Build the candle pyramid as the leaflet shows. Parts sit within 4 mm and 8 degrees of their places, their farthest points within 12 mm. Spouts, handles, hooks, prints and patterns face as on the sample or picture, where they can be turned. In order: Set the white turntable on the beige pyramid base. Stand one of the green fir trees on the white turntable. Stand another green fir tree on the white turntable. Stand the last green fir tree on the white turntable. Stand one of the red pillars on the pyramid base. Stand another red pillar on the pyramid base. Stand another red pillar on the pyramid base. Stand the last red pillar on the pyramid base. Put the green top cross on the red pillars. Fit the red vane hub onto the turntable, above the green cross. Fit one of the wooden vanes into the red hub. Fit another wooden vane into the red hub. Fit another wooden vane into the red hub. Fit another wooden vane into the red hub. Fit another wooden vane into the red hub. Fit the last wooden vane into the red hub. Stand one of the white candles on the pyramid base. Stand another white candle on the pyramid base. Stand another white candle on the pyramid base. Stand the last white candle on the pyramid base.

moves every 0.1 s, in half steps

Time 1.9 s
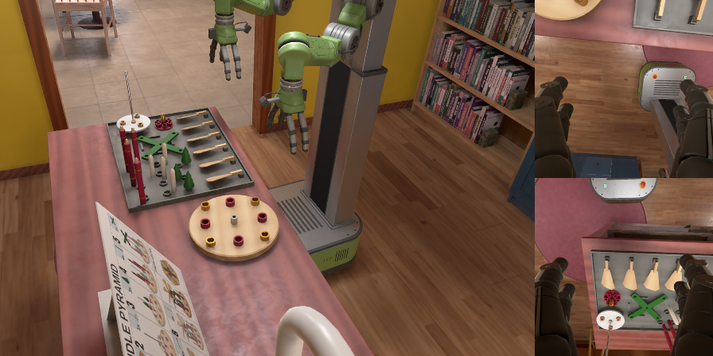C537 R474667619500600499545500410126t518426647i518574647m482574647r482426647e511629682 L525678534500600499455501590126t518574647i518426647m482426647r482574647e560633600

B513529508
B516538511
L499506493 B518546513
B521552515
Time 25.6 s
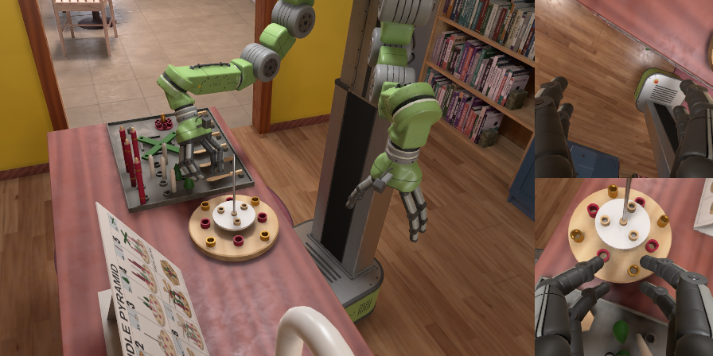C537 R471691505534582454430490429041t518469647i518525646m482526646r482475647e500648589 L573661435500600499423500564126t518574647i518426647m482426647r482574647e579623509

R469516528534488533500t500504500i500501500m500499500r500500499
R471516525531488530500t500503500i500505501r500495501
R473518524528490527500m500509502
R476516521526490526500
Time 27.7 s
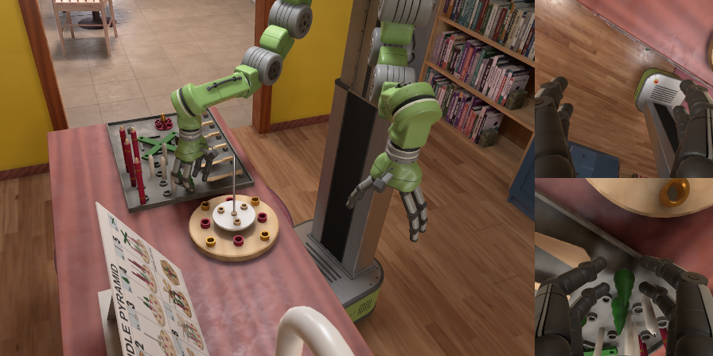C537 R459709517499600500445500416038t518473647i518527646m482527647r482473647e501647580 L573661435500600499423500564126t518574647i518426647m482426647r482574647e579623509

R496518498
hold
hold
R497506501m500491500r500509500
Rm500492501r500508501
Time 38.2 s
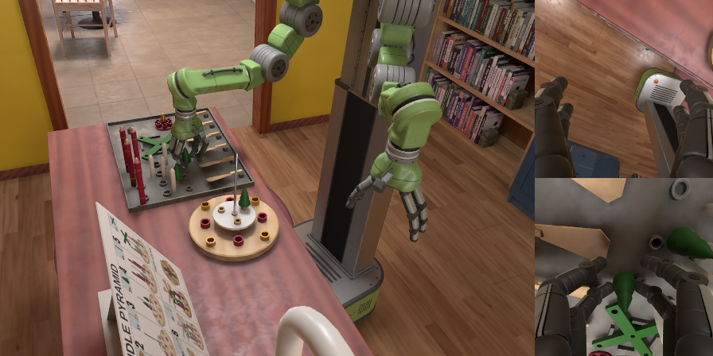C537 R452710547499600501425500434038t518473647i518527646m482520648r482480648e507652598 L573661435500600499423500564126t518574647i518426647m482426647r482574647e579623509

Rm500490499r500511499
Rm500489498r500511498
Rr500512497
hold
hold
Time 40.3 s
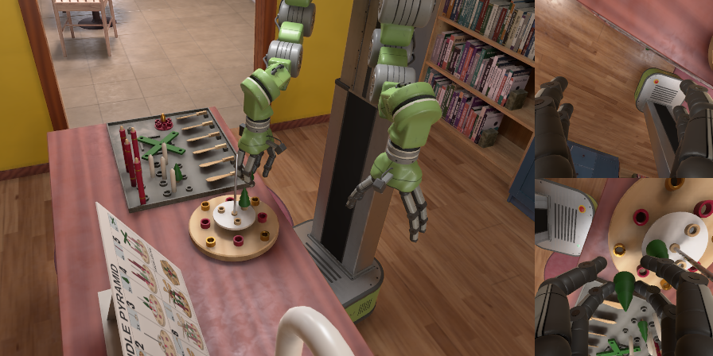C537 R504688498496600501439498421038t518473647i518527646m482520650r482481649e518638574 L573661435500600499423500564126t518574647i518426647m482426647r482574647e579623509

R540498391496486498500
R518506391496486498500
R488516407496486500500
R464522429496488500500
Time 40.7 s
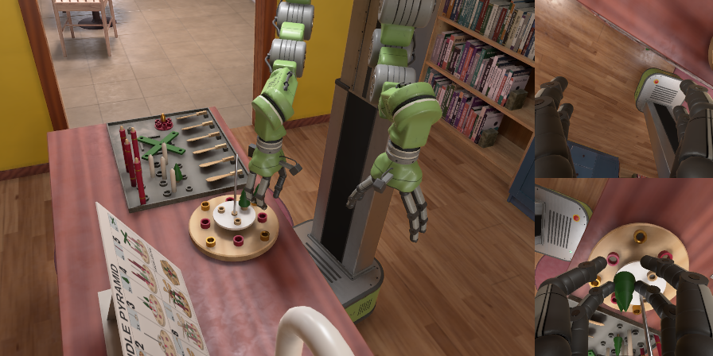C537 R510688479497600500445498416038t518473647i518527646m482520650r482481649e518629554 L573661435500600499423500564126t518574647i518426647m482426647r482574647e579623509

R447524459496490500500
R445520482496492500500
R451518498
R465514501498496499500
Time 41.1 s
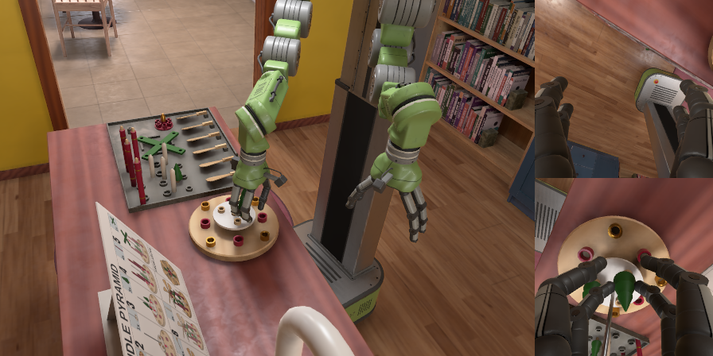C537 R500693471496600498451497413038t518473647i518527646m482520650r482481649e513625549 L573661435500600499423500564126t518574647i518426647m482426647r482574647e579623509

R480508501
hold
hold
hold
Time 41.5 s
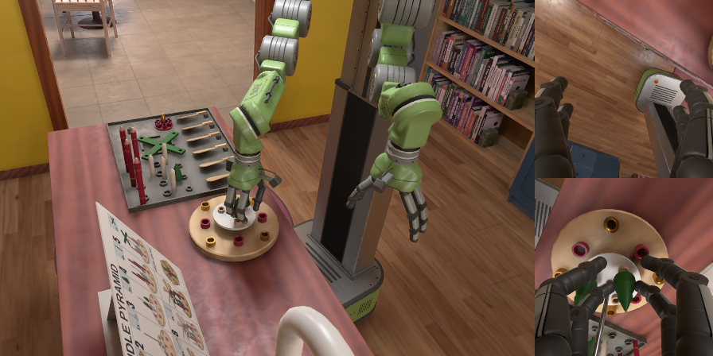C537 R498693471497600498452496412038t518473647i518527646m482520650r482481649e512625549 L573661435500600499423500564126t518574647i518426647m482426647r482574647e579623509

hold
hold
R497502503
R498500504
hold
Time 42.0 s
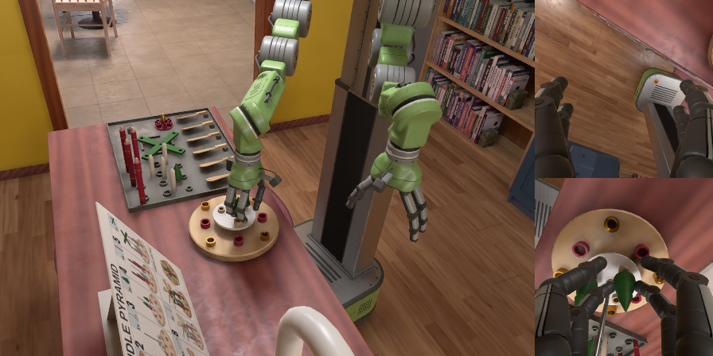C537 R498693471496600498452496412038t518473647i518527646m482520650r482481649e512626549 L573661435500600499423500564126t518574647i518426647m482426647r482574647e579623509

hold
hold
R495506502497500501500
R494510504495500502500
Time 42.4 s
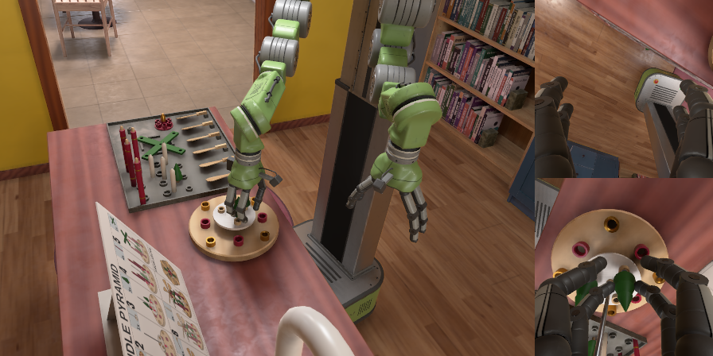C537 R498693471496600496452495412038t518473647i518527646m482520650r482481649e512626550 L573661435500600499423500564126t518574647i518426647m482426647r482574647e579623509

R494512504
R497510501
R496512498498500499500
R496522498500500500500
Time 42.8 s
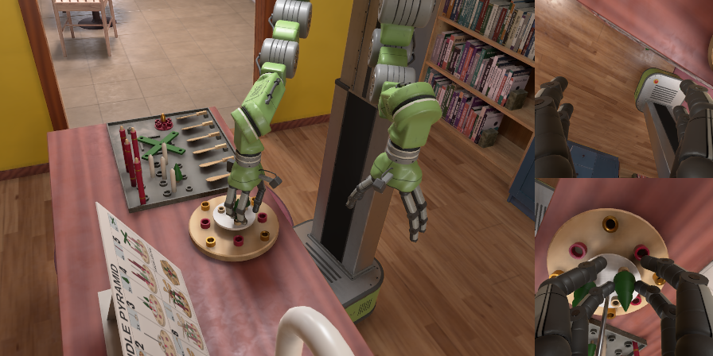C537 R497696471495600495452493412038t518473647i518527646m482520650r482481649e513628551 L573661435500600499423500564126t518574647i518426647m482426647r482574647e579623509

R494530493508500497500
R493532491515500495500
R495524496513500495500
R496516500
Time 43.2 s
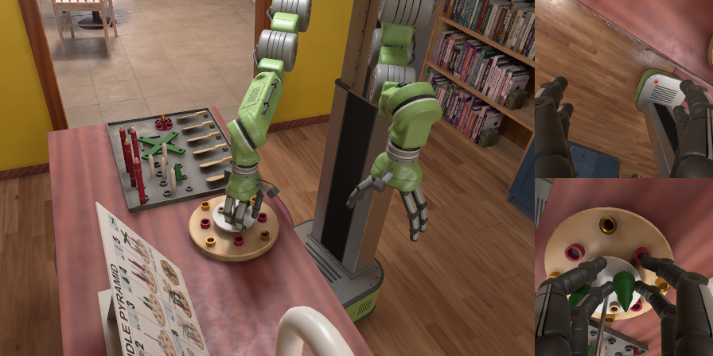C537 R497699470498600503452501412038t518473647i518527646m482520649r482481649e510620543 L573661435500600499423500564126t518574647i518426647m482426647r482574647e579623509

hold
hold
R497506501500500500500m500492498r500509498
R496504500m500497499r500503499
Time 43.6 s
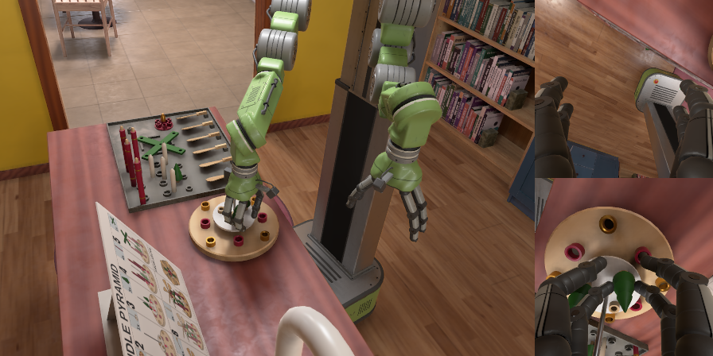C537 R497699470497600503452501412038t518473647i518527646m482519649r482480649e510619542 L573661435500600499423500564126t518574647i518426647m482426647r482574647e579623509

R494504498i500501500m500501500r500499500
R496502498t500498500i500502500r500499500
R505492498t500497500i500503500m500503500r500499500
R515482495498498499500t500496500i500503500m500503500r500499500
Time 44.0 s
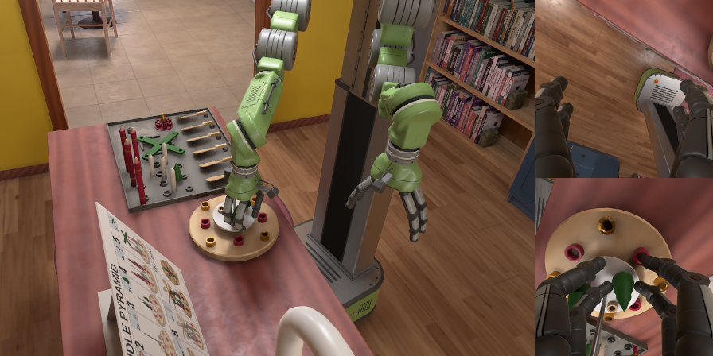C537 R497698469498600503452501412043t518471647i518529647m482521649r482477650e510618542 L573661435500600499423500564126t518574647i518426647m482426647r482574647e579623509

R527480487498494499500m500504500r500498499
R536486486498490499500t500501500i500501500m500503499
R546490497497482501500i500498500m500504498r500496498e539512505
R552496521497476501500t500504500i500497500m500505498r500495498e544552535
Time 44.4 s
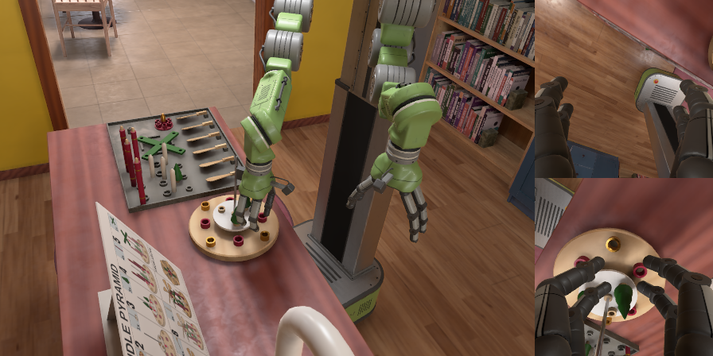C537 R506695467497600501461500408043t518471647i518530647m482525648r482475648e514618542 L573661435500600499423500564126t518574647i518426647m482426647r482574647e579623509

R544502557496472500500i500497500m500504498r500497498e542588567
R533504589496470500500i500498500m500502499e537598590
R522508610497468501500
R516506619497466503500m500499500
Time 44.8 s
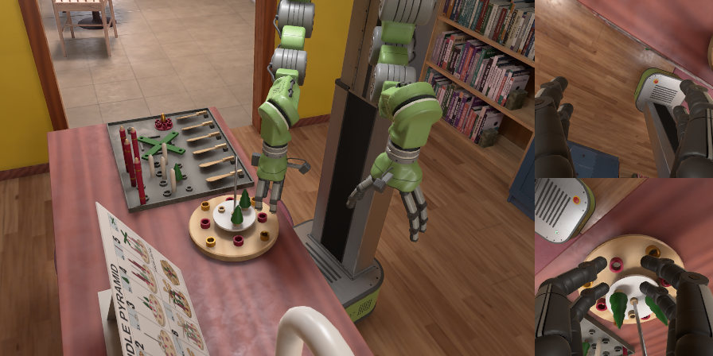C537 R514695485496600497482496402038t518473647i518527646m482528647r482473646e520638561 L573661435500600499423500564126t518574647i518426647m482426647r482574647e579623509

R489510617497464503500
R451510610498462504500
R424510601500464504500
R414510599500464504500
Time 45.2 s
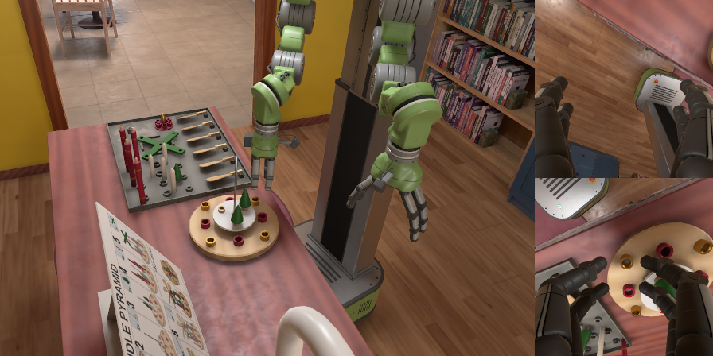C537 R505695507494600493508493401038t518473647i518527646m482527647r482473646e521649584 L573661435500600499423500564126t518574647i518426647m482426647r482574647e579623509

R410512599500464506500
R410512599499464508500
R409510597499464508500
R407510592501462509500
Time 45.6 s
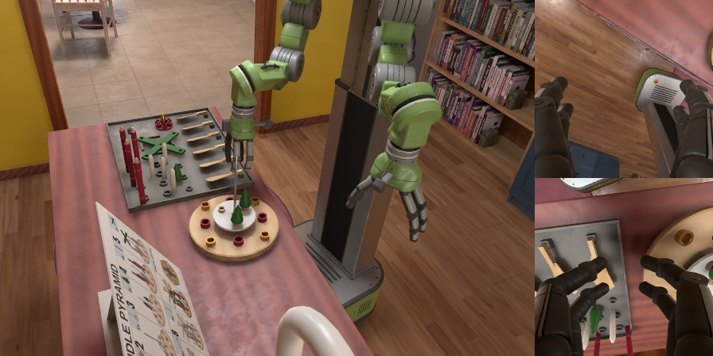C537 R490696525492599489531492405038t518473647i518527646m482527647r482473646e521654601 L573661435500600499423500564126t518574647i518426647m482426647r482574647e579623509

R397510566502464512500
R387510534502466512500
R385508507502468512500
R393508498503472510500e473504472
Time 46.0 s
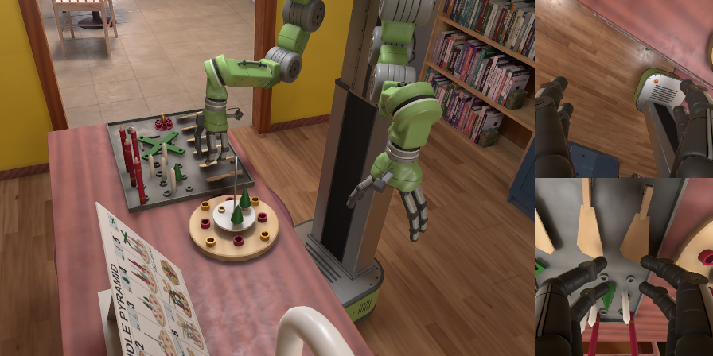C537 R470697534488598487554495416038t518473647i518527646m482527647r482473646e518656603 L573661435500600499423500564126t518574647i518426647m482426647r482574647e579623509

R408506497501476509500e476502475
R425506500501480507500e480500481
R442502498501486507500
R459504501500490504500
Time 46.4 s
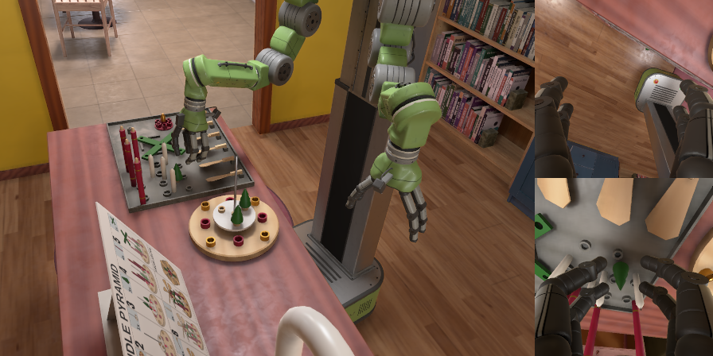C537 R453698534485598486566499425038t518473647i518527646m482527647r482473646e511656598 L573661435500600499423500564126t518574647i518426647m482426647r482574647e579623509

R474504500501494503500
hold
R494506498
R496506498
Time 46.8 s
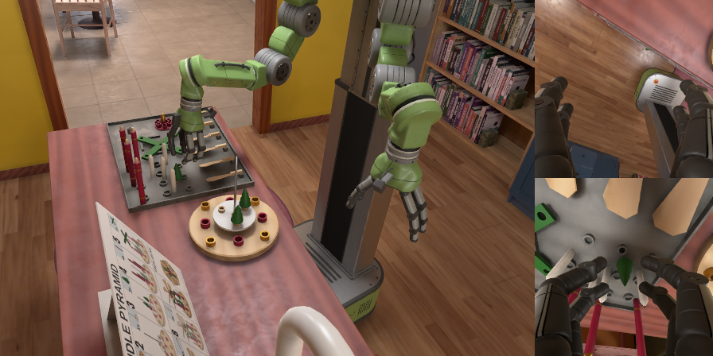C537 R451698534485598486568500427038t518473647i518527646m482527647r482473646e510655597 L573661435500600499423500564126t518574647i518426647m482426647r482574647e579623509

hold
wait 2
R496506498
hold
hold
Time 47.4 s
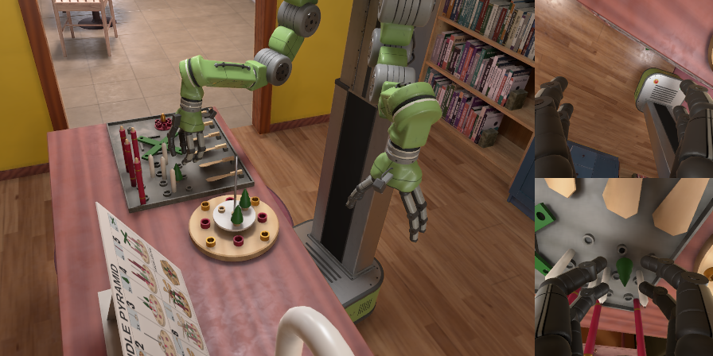C537 R451698534484598486568500426038t518473647i518527646m482527647r482473646e510655597 L573661435500600499423500564126t518574647i518426647m482426647r482574647e579623509

R496508498
R493524495497500501500
R491542494
R490556494
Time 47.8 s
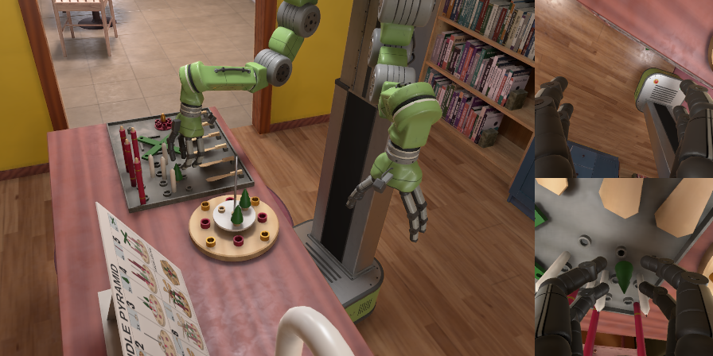C537 R451703533484598485568500426038t518473647i518527646m482527647r482473646e510656597 L573661435500600499423500564126t518574647i518426647m482426647r482574647e579623509

R489556491
R490548492
R491534494
R494520498
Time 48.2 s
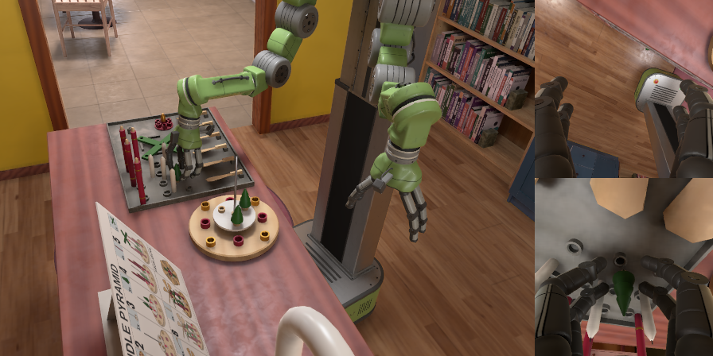C537 R449711532484598485568500427038t518473647i518527646m482527647r482473646e509657597 L573661435500600499423500564126t518574647i518426647m482426647r482574647e579623509

hold
hold
Rm500491500r500509500
Rm500492501r500507501
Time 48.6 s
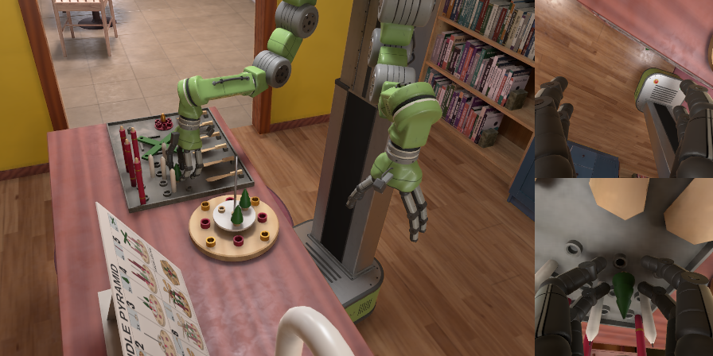C537 R449712532484598485568500426038t518473647i518527646m482523647r482476647e509657597 L573661435500600499423500564126t518574647i518426647m482426647r482574647e579623509

Rm500492501r500507501
Rm500491500r500509500
Rm500490499r500509500
Rm500489498r500509500
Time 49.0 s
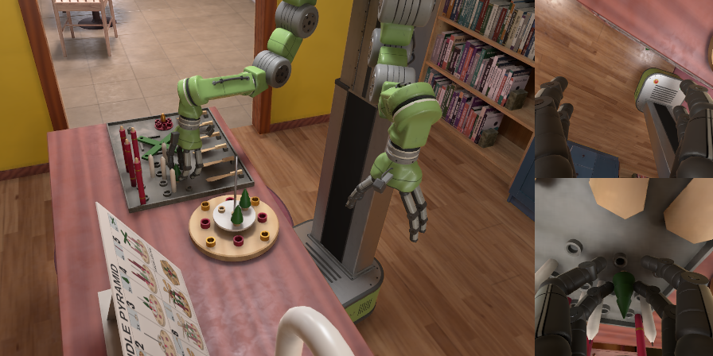C537 R449711532484598485568500426038t518473647i518527646m482519649r482479648e509657597 L573661435500600499423500564126t518574647i518426647m482426647r482574647e579623509

Rm500489498r500511499
hold
Rr500512497
hold
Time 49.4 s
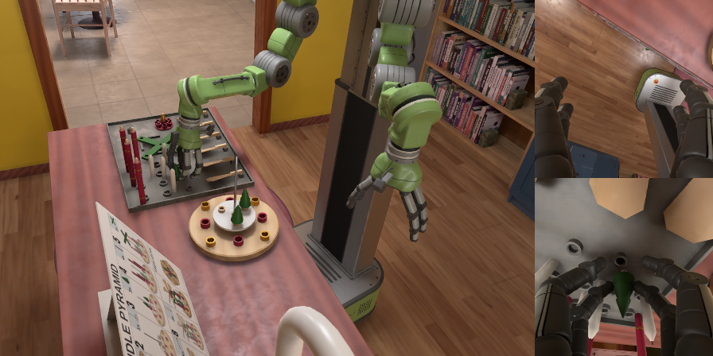C537 R449711532483597485568500426038t518473647i518527646m482519649r482479650e509657597 L573661435500600499423500564126t518574647i518426647m482426647r482574647e579623509

hold
R496488498500498500500
R497468497500494500500
R500456494500488500500
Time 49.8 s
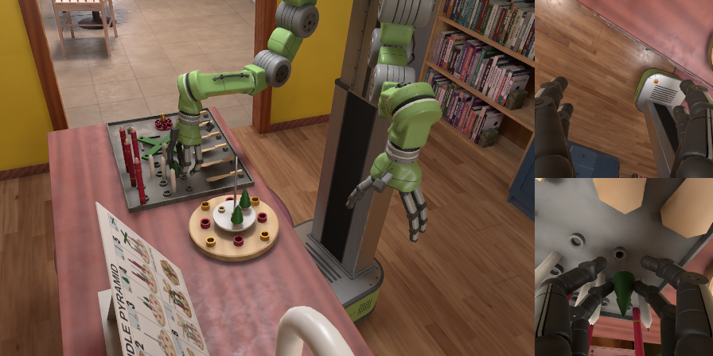C537 R449706531484597484570500428038t518473647i518527646m482519649r482480650e509657597 L573661435500600499423500564126t518574647i518426647m482426647r482574647e579623509

R510458491503478499500
R527464481504464500500
R545466469507448499500
R567466456507434499500
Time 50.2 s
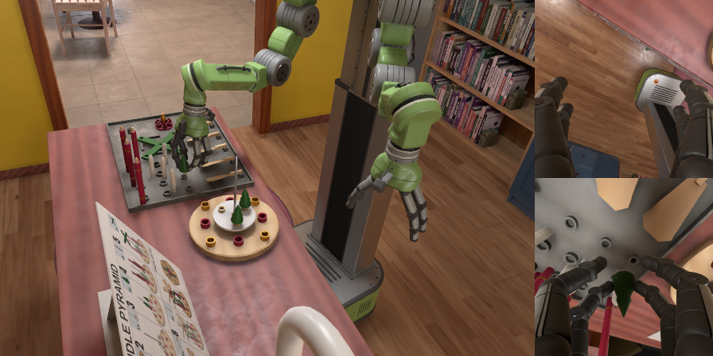C537 R457698526488598484588502452038t518473647i518527646m482519650r482480650e509655595 L573661435500600499423500564126t518574647i518426647m482426647r482574647e579623509

R578464447507424499500
R581468440505420498500
R575474431505418498500
R555488417503420497500
